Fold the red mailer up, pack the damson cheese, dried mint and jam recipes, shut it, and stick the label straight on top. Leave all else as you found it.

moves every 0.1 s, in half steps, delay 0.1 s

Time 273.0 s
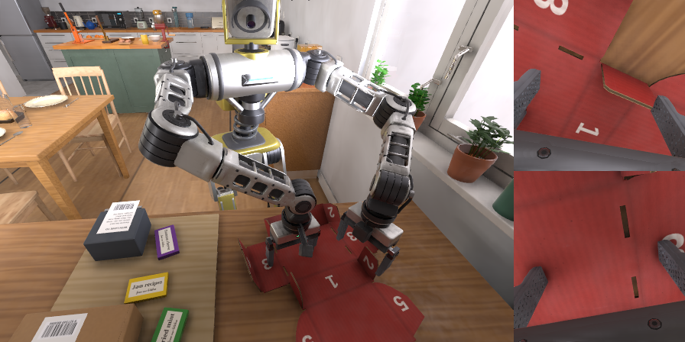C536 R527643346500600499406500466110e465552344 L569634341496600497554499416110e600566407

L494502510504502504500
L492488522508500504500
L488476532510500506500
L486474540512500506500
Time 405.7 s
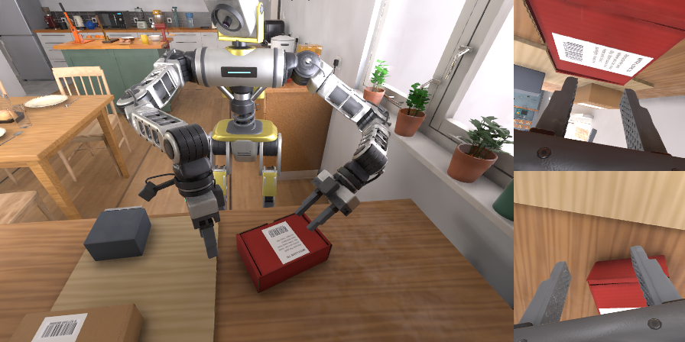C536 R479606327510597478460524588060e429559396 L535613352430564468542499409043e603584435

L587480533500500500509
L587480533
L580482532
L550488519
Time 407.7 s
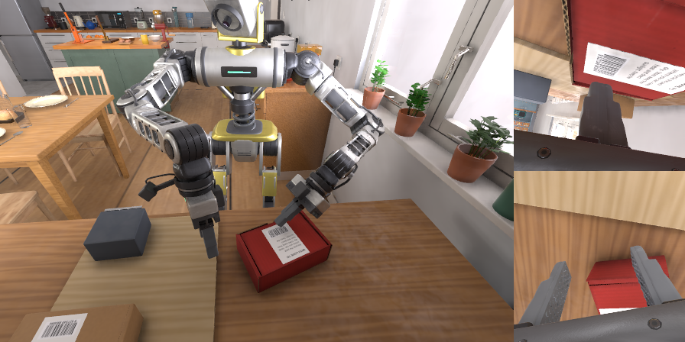C536 R479606327510597478460524588060e429559396 L517622354431564467543500410000e597590431

L500520500
L500514500
L500508500
L503508501
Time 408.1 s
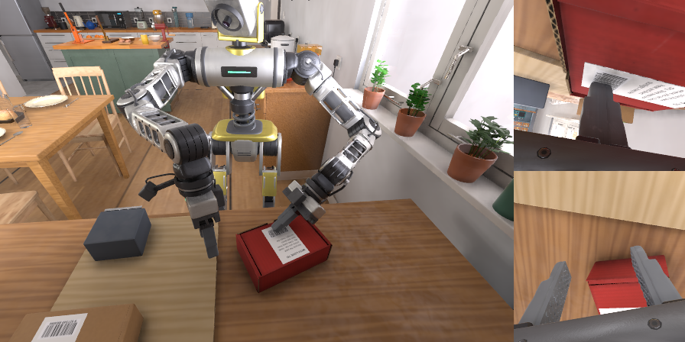C536 R479606327510597478460524588060e429559396 L516626354431564467543500410000e595592431

hold
hold
L503498501
L505484502
L512468503
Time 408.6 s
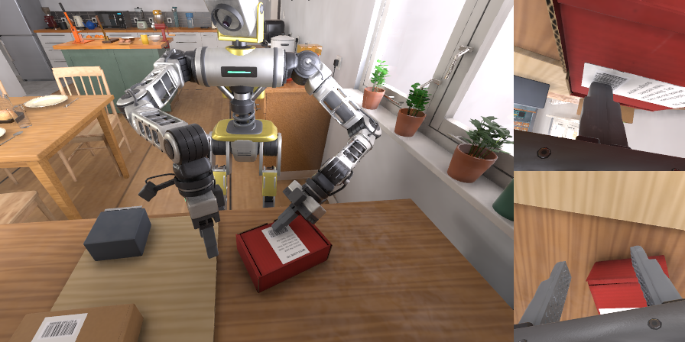C536 R479606327510597478460524588060e429559396 L516625354431564467543500410000e595592432

L522458505500500500510
L537456509500500500509
L552458514500500500525
L567468522
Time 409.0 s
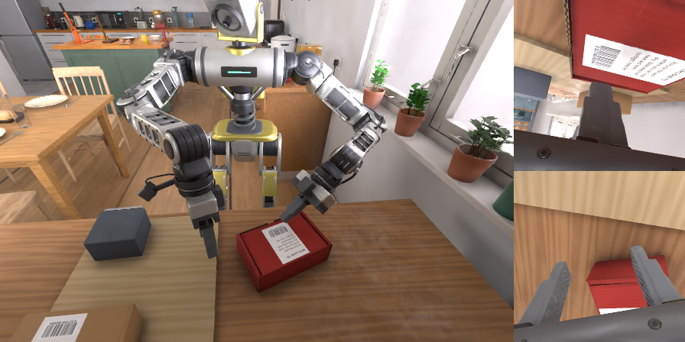C536 R479606327510597478460524588060e429559396 L522616356431564467543500410000e599588433

L577476529500500500540
L581480529500500500540
L583478528500500500540
L583478528500500500521
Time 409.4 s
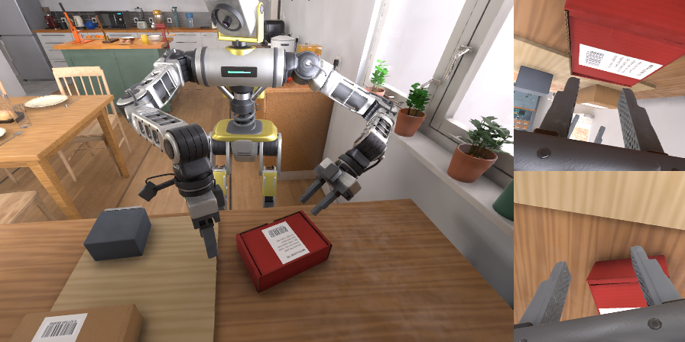C536 R479606327510597478460524588060e429559396 L539611362431564466543500410050e609579443

L576480527
L547488516
hold
hold
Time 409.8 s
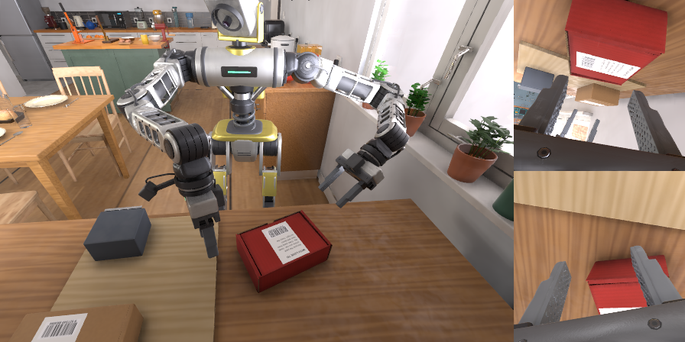C536 R479606327510597478460524588060e429559396 L552607366431564466543499410060e615569452

hold
hold
hold
hold
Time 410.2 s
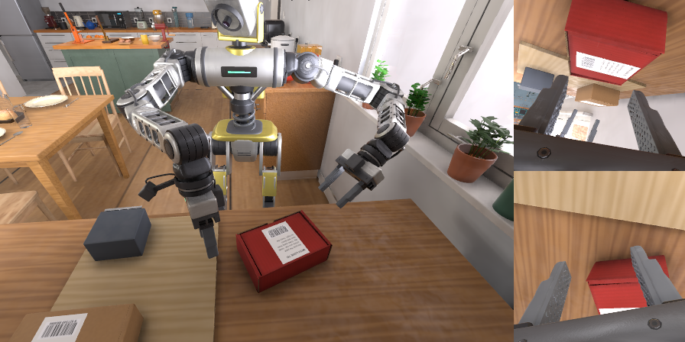C536 R479606327510597478460524588060e429559396 L552608366431564466543500410060e615569452

hold
hold
hold
hold
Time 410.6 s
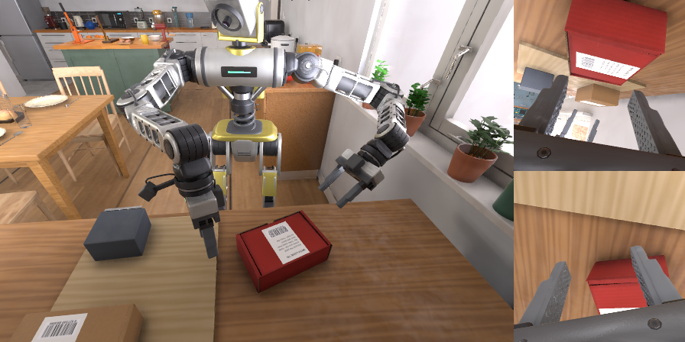C536 R479606327510597478460524588060e429559396 L552608366431564466543500410060e615569452

done
